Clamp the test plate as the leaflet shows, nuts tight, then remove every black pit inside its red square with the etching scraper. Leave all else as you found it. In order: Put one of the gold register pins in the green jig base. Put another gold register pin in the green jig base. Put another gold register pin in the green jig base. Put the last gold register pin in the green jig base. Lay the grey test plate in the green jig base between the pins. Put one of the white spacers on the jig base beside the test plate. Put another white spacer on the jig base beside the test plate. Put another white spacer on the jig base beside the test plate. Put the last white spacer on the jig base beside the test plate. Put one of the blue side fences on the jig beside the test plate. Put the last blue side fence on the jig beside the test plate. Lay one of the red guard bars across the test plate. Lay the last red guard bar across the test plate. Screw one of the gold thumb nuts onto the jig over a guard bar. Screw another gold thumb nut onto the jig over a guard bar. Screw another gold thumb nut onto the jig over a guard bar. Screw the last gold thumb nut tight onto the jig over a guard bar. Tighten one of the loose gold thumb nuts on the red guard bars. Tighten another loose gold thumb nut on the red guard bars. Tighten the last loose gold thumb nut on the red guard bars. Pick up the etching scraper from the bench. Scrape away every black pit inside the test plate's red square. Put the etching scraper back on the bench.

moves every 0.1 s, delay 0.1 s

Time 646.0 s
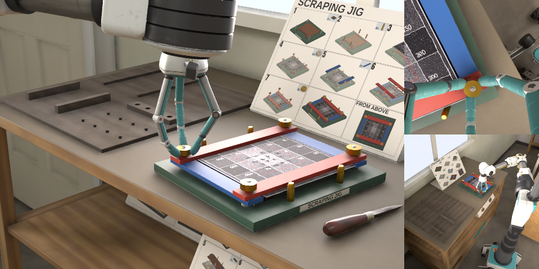C521 R491614525500600500410500544021t500484698i517508699m486506698e494533434

R497497500500550500500
R497497500500550500500
R496497501500550500500
R496497501500549500500
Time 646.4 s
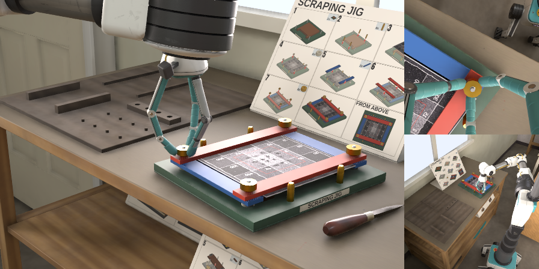C521 R491614525500600499447500585021t500484698i517509698m485506698e494533434

R496497501501549500500
R497497501501549500500
R497497501501549500500
R497497502500549500500i480491492m520491492
